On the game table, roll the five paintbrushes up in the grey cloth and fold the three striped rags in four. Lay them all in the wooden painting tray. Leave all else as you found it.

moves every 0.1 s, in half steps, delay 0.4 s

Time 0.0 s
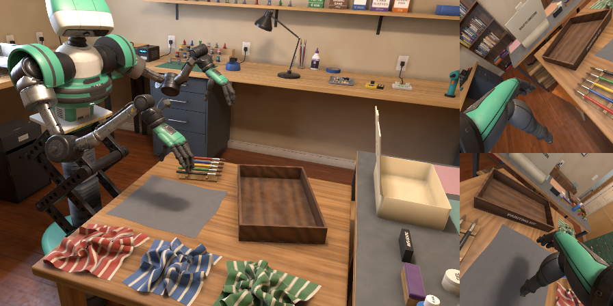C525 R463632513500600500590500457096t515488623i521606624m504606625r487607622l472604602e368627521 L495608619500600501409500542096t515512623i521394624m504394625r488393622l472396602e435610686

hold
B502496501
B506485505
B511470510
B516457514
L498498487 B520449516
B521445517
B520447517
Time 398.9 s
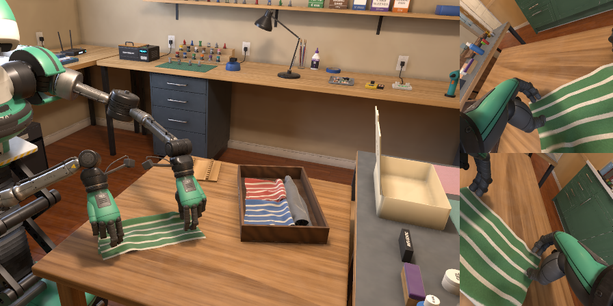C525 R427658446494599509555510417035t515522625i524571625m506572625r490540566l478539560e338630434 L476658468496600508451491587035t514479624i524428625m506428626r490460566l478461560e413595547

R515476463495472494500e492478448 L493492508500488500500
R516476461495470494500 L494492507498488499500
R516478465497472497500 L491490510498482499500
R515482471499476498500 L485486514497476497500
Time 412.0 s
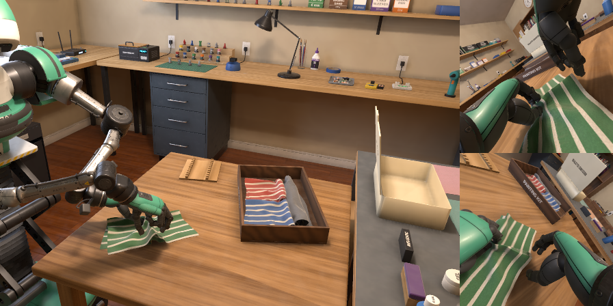C525 R453654452500600500593500536042t515519625i524575625m506575625r490540566l478539560e349615425 L443665477550586506419550470000t516459623i524444625m506446624r490457556l478459551e406610546

R499500502
hold
hold
R499508502t500498500i500502500m500502500
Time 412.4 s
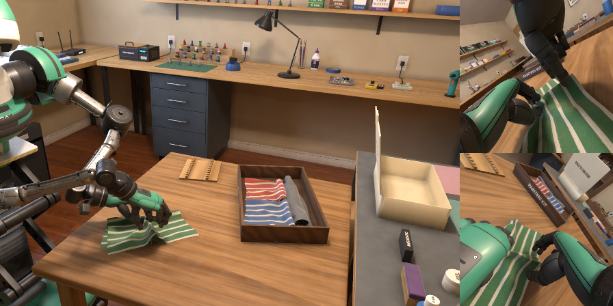C525 R451656458500600500593500536042t515519625i524575625m506575625r490540566l478539560e348617426 L443665477550586506419550470000t516459623i524444625m506446624r490457556l478459551e406610546

R499516502
R499522504m500502500
R501520502
R501520502
R499520502
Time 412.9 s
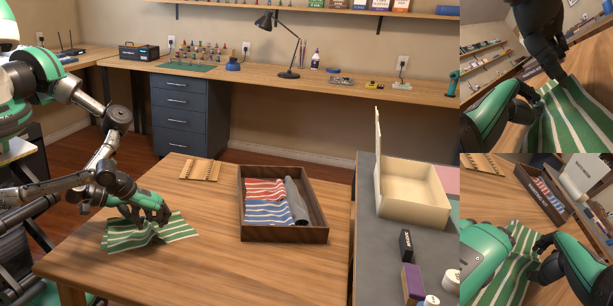C525 R451656458500600500593500536042t515518625i524576625m506575625r490540566l478539560e348617427 L443665477550586506419550470000t516459623i524444625m506446624r490457556l478459551e406610546

R499520502
R499518502
R499516502
R500514500
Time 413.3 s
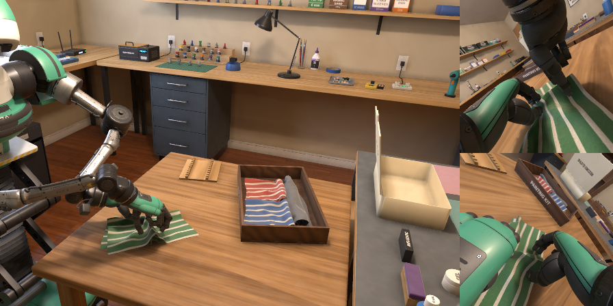C525 R451661459500600500593500536045t515517625i524577625m506577625r490540566l478539560e348618428 L443665477550586506419550470000t516459623i524444625m506446624r490457556l478459551e406610546

R500512500
R500508500
hold
hold
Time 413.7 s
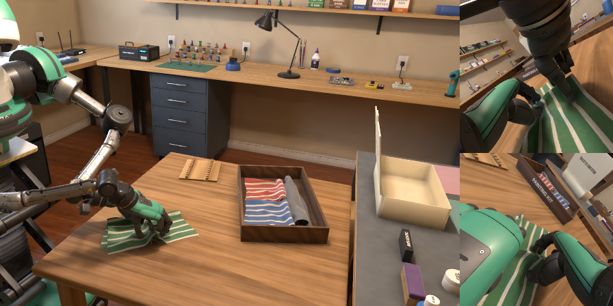C525 R451664459500600500593500536045t515517625i524577625m506577625r490540566l478539560e348619429 L443665477550586506419550470000t516459623i524444625m506446624r490457556l478459551e406610546

Rt501507500i500495500m500495500
R498506499t501512500i500489500m500489500
Ri500488500m500489500
Rt500506499i500499500m500499500l501501499 L500500500
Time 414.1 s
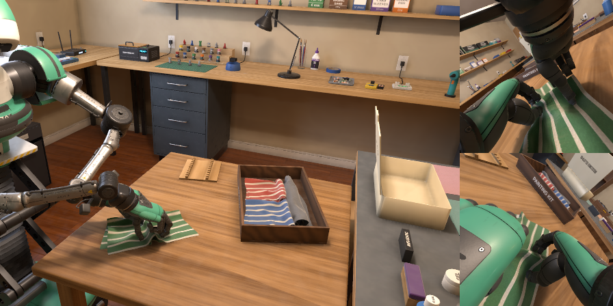C525 R451666459500600500593500536046t514517625i524577625m506577625r490540566l478539560e348619429 L443665477550586506419550470000t516459623i524444625m506446624r490457556l478459551e406610546

Rt501510498i499497499m500497499r500500497l501500497
Rt501510498i499497499m500497499l501500497
Rr500500497l501500497
Rr500500497l501500497
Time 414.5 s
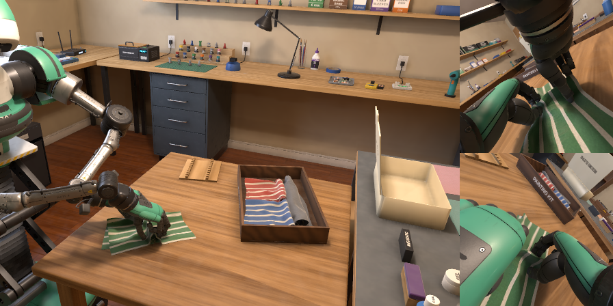C525 R451666459500600500593500536027t515525625i524566625m506567625r490540566l478539560e348620429 L443665477550586506419550470000t516459623i524444625m506446624r490457556l478459551e406610546

Rt500504499i500498500m500498500
Rm500498500r500500497l500500498
Rm500498500r500501497l500500498
Rt500502500i500498500m500498500l500500498
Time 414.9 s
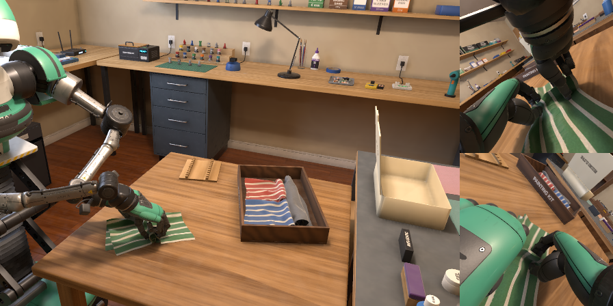C525 R451666459500600500593500536016t516533623i523564624m506565624r490540562l479539556e348620429 L443665477550586506419550470000t516459623i524444625m506446624r490457556l478459551e406610546

Rt500501500i500499500r500501498l500501498
Rt500500501r500501499
Rt500499500r500502499l500502500
Rt500498501m500500501r500501501l500501501
Rr500500502l500500502
Rt500497501i500501501m500501501r500499503l501499503
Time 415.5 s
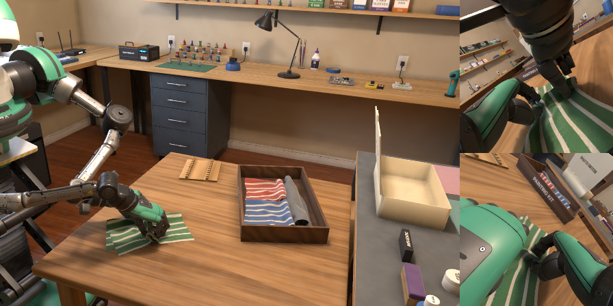C525 R451666459501600501593499536012t516536623i523562625m506562624r490541558l479540552e347620429 L443665477550586506419550470000t516459623i524444625m506446624r490457556l478459551e406610546

Rr500499503l501499503
Rr500499503
Rl500500502
Rt500502500i500498500m500498500r500500502
Rt500508498i500495499m500496499r500501500l500500499
Rt501515495i499492497m500492497r500500497l500500498
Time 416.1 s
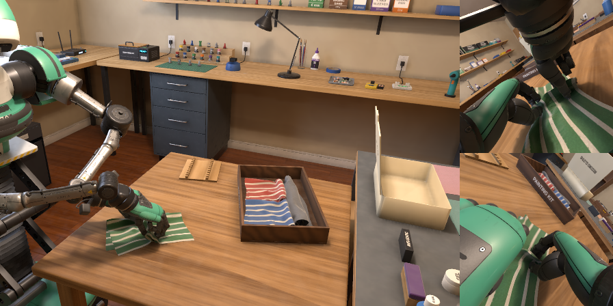C525 R451666459501600501593499536013t516534623i523562625m506562625r490541562l479540556e347620429 L443665477550586506419550470000t516459623i524444625m506446624r490457556l478459551e406610546

Rt501515495i499492497m500493497
Rr500500497l501501498
Rm500496499r500500497l501501498
Rl500501498
Rt501510496m499495498r499501498l500500498
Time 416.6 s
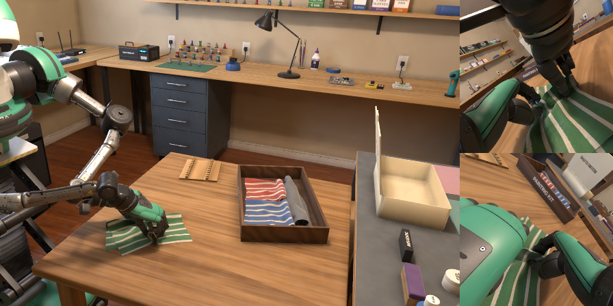C525 R451666459501600501593499536003t516541622i523558624m506559624r490541562l479540556e347620429 L443665477550586506419550470000t516459623i524444625m506446624r490457556l478459551e406610546

Ri499494498r499501498l500501498
hold
Rr500501499l500501499
hold
Rr500502499
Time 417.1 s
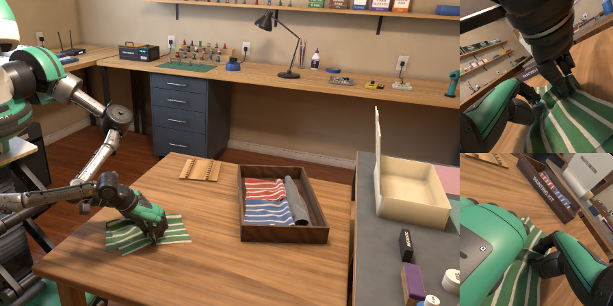C525 R451666459500600501593499536000t516542622i523558624m506557623r490541558l479541552e347620429 L443665477550586506419550470000t516459623i524444625m506446624r490457556l478459551e406610546

hold
Rm500495498
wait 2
R501498498 L500496500
R501492498 L500490500
R501486498500498500500 L500484500
R498482499 L500478500500498500500e507486498
R498478499502498501500 L500474500
R498474499 L501470498502498501500
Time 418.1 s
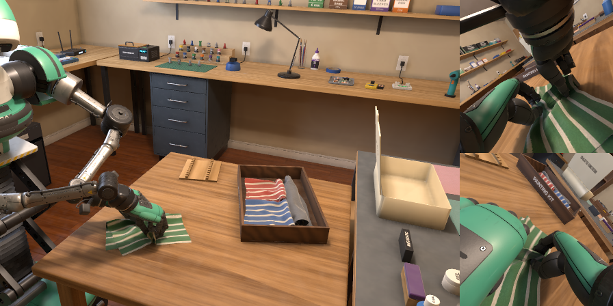C525 R451666459500600501593499536000t516542622i523558624m506557623r490543556l478542551e347620429 L443665477550586506419550470000t516459623i524444625m506446624r490457556l478459551e406610546

R498470499502500499500 L502466499
R499466498502502499500 L503460497502500499500
R500462494502504499500 L501458496502502499500
R498456491502506499500 L501456496502504499500
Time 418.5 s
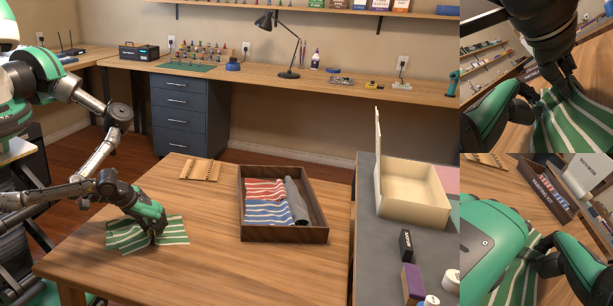C525 R451664459500600501593500537000t516542622i523558624m506557623r490543556l478542551e348619428 L443662477550586506419550469000t516459623i524444625m506446624r490457556l478459551e407608547

R496454491502508499500 L504454495503506497500
R496454491502510499500 L504454493503508497500e513472504
R499458489501512498500 L505452491503510497500
R499462489500512500500 L505454491503510497500
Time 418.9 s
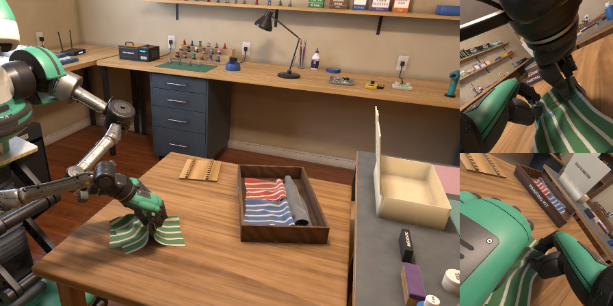C525 R451656458501600503593498536000t516542622i523558624m506557623r490543556l478542551e348618426 L444653476551586508419550470000t516459623i524444625m506446624r490457556l478459551e409605547

R498462487500512500500 L505456491502512499500
R496458484502514499500 L505456489501514498500
R495456482502518499500 L506456485501516498500
R495458480501520498500e498486479 L508458481503518497500
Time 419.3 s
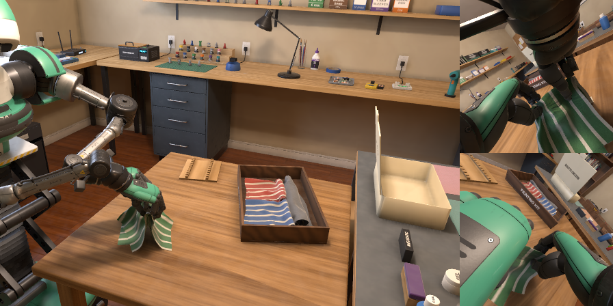C525 R450647456503600504596496529000t516542622i523558624m506557623r490543556l478542551e347617424 L445643474553585507419553476000t516459623i524444625m506446624r490457556l478459551e411600548

R496460478501520498500e498484477 L509462482502518499500
R496464478501520498500 L508464481501520498500e509472513
R495468480501520498500 L508468481501520498500
R497472482501520498500 L509472484501518498500
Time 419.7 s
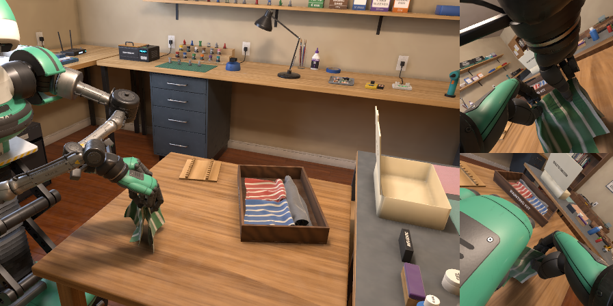C525 R450638453504600505598495519000t516542622i523558624m506557623r490543556l478542551e347616422 L446634472554584502417554484000t516459623i524445625m506446624r490457556l478459551e413596550

R497474482501518498500 L509476484500516500500
R497476482501516498500 L506478485500516500500
R496480484500514500500 L506480487500516500500
R495482488500512500500 L506482487500514500500
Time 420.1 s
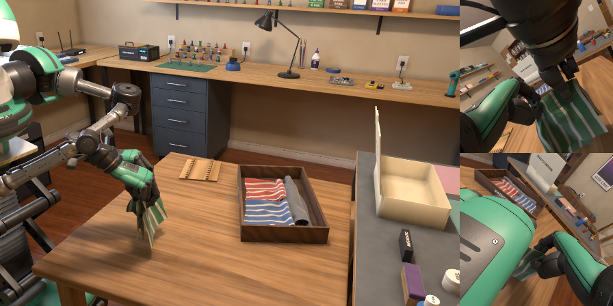C525 R449631449506600504600493504000t516542622i523558624m506557623r490543556l478542551e347613419 L448627468556583496417556497000t516459623i524445625m506446624r490457556l478459551e415591552

R497484489500512500500 L505482489500512500500
R499484489501510498500 L505484491501510498500
R498486491501508498500 L504488493499508498500
R498488493500508500500 L502490492498508499500
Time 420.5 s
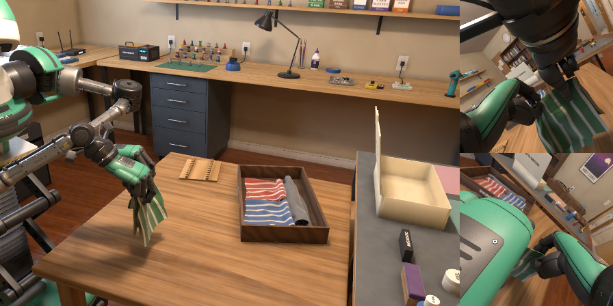C525 R448626445508600504599492493000t516542622i523558624m506557623r490543556l478542551e347613418 L449623465555583491417556506000t516459623i524445625m506446624r490457556l478459551e415588555

R497494495
hold
hold
hold
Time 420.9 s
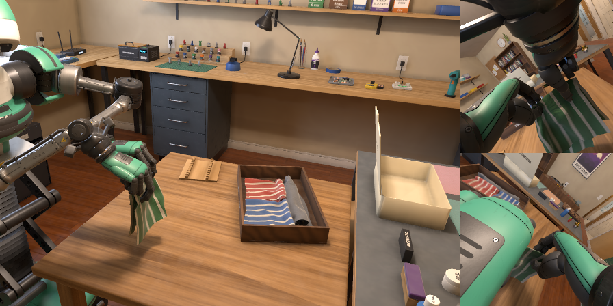C525 R448623443509600504599492485000t516542622i523558624m506557623r490543556l478542551e347612417 L450619462555583487418556513000t516459623i524445625m506446624r490457556l478459551e416586557

hold
R500498500
hold
hold
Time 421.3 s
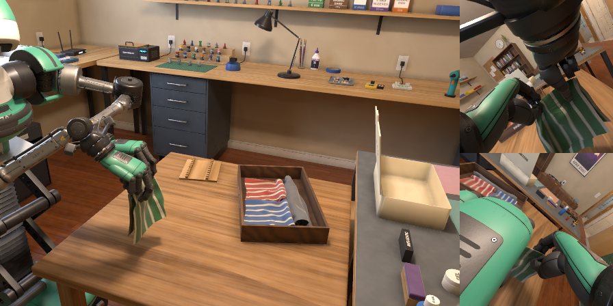C525 R448622442509600504598492482000t516542622i523558624m506557623r490543556l478542551e347612417 L451618461554583484419556514000t516459623i524445625m506446624r490457556l478459551e416586557

hold
L500498500502500501500
B501501501
B504506504
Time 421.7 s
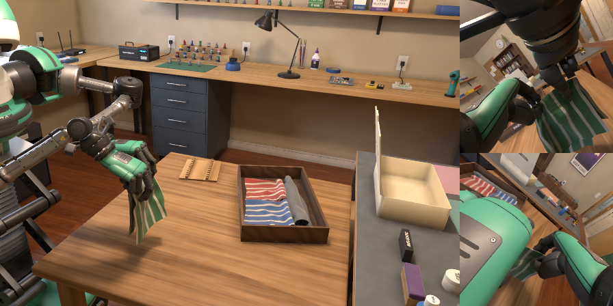C525 R448622442509600504598492482000t516542622i523558624m506557623r490543556l478542551e347612417 L451618461554583484419556514000t516459623i524445625m506446624r490457556l478459551e416586557

B511516509
B518528515
B525538521
B529545525
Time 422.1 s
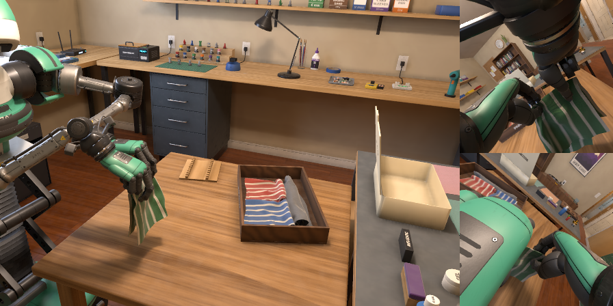C525 R448622442509600504598492482000t516542622i523558624m506557623r490543556l478542551e347612417 L451618461554583485418556515000t516459623i524445625m506446624r490457556l478459551e416586557

B532550528
B533553529
B533552530
B532549528
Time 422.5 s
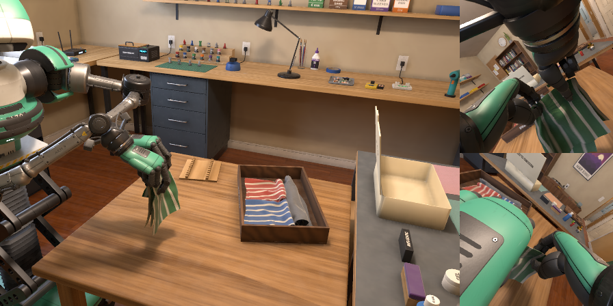C525 R457622451509599504599491485000t516542622i523558624m506557623r490543556l478542551e361612426 L460618470555583487418556512000t516459623i524445625m506446624r490457556l478459551e424586568

B529544525
B524536520
B517527515
B510516509
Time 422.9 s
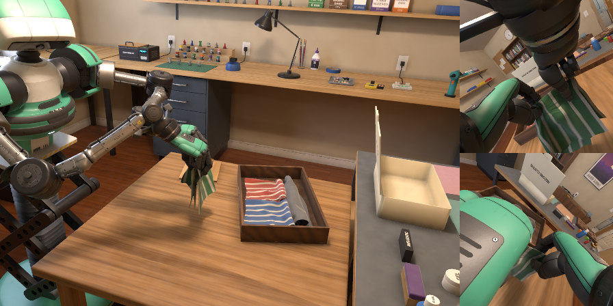C525 R486622482508600505600492495000t516542622i523558624m506557623r490543556l478542551e390612445 L487618501555583492417556505000t516459623i524445625m506446624r490457556l478459551e440586592

hold
hold
hold
hold
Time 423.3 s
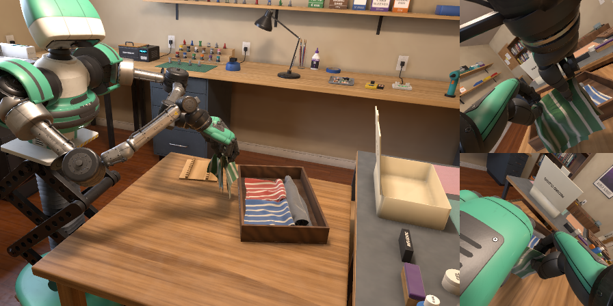C525 R503622502508600505600492500000t516542622i523558624m506557623r490543556l478542551e410612460 L503619521555583495417555500000t516459623i524445625m506446624r490457556l478459551e451586610

hold
hold
hold
hold
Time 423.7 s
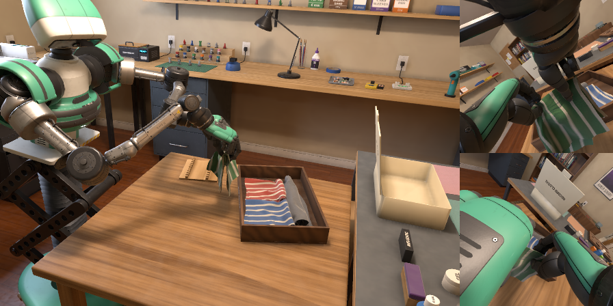C525 R505622504508600505600492501000t516542622i523558624m506557623r490543556l478542551e411612461 L504618524556583496417556499000t516459623i524445625m506446624r490457556l478459551e451586611

hold
hold
R500498500 L500498500
R500496500e507508498 L500496500e504508501
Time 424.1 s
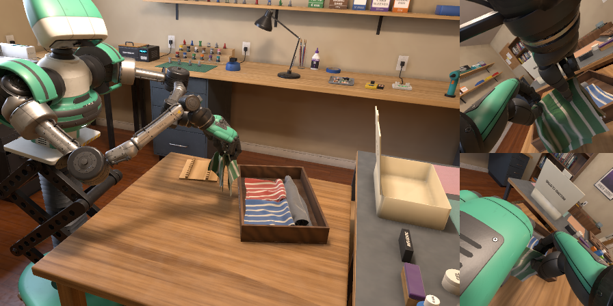C525 R505622505508600505600492501000t516542622i523558624m506557623r490543556l478542551e411612461 L505618524556583496417556499000t516459623i524445625m506446624r490457556l478459551e452586612

Re511516497 Le508514502
Re515522498 Le510520503
Re518522497 Le512522501
Re521526498 L499496502e514526502
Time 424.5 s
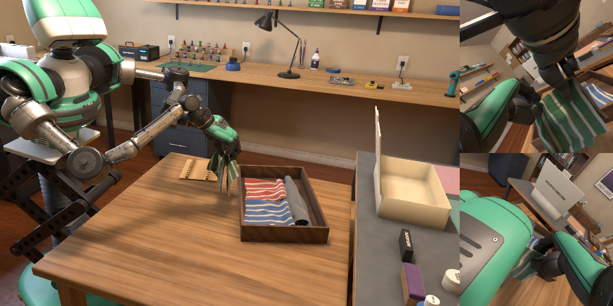C525 R505622505508600505600492501000t516542622i523558624m506557623r490543556l478542551e411612461 L504618524556583496417556499000t516459623i524445625m506446624r490457556l478459551e452586611

R498496501e526530497 L498496501e516530501
Re528532498 Le517532499
Re530532498 Le520534497
R500496500e531532501 Le520534497
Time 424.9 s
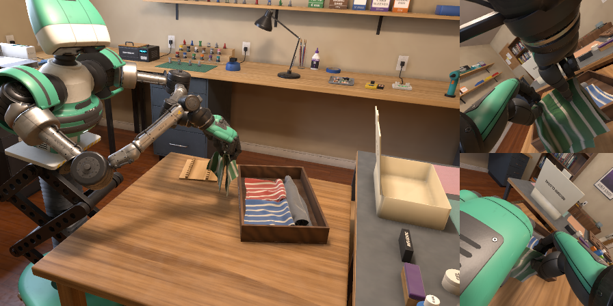C525 R505622505508600505600492501000t516542622i523558624m506557623r490543556l478542551e414616461 L504618524556583496417556499000t516459623i524445625m506446624r490457556l478459551e453590612

Re531532501 Le520536495
Re531530501 Le520536495
R500498500e529528500 Le519534493
Re527526502 L500500500e519530493
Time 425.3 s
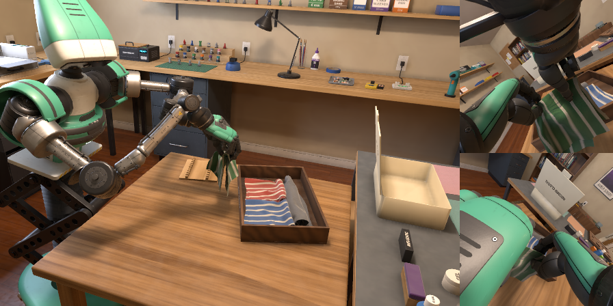C525 R505622505508600505600492501000t516542622i523558624m506557623r490543556l478542551e419622460 L504618524556583496417556499000t516459623i524445625m506446624r490457556l478459551e457596612

Re525522501 Le516526494
R498500499e520518502 Le514522494
Re515514500 L498500499
R500502500
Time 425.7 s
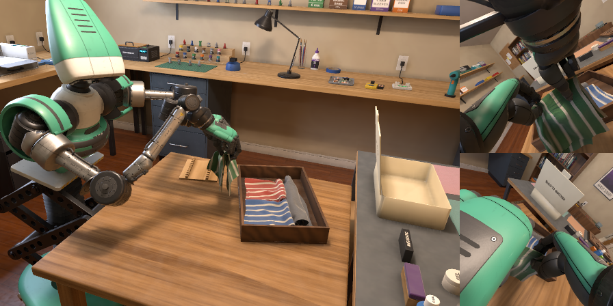C525 R505622505508600505600492501000t516542622i523558624m506557623r490543556l478542551e426629460 L504618524556583496417556499000t516459623i524445625m506446624r490457556l478459551e461604611

hold
hold
hold
R500502500
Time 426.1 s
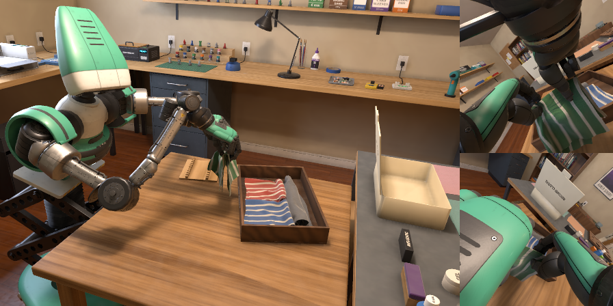C525 R505622505508600505600492501000t516542622i523558624m506557623r490543556l478542551e430633461 L504618524556583496417556499000t516459623i524445625m506446624r490457556l478459551e464609610

hold
hold
hold
hold
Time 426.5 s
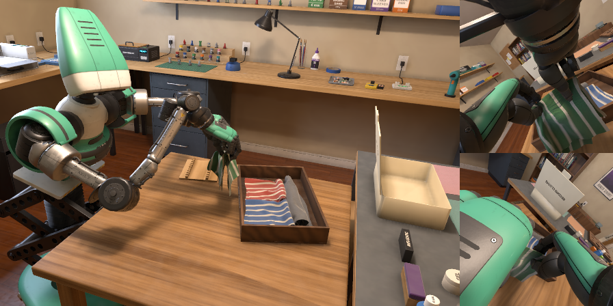C525 R505622505508600505600492501000t516542622i523558624m506557623r490543556l478542551e430633461 L504618524556583496417556499000t516459623i524445625m506446624r490457556l478459551e464609610

hold
hold
L500500500
hold
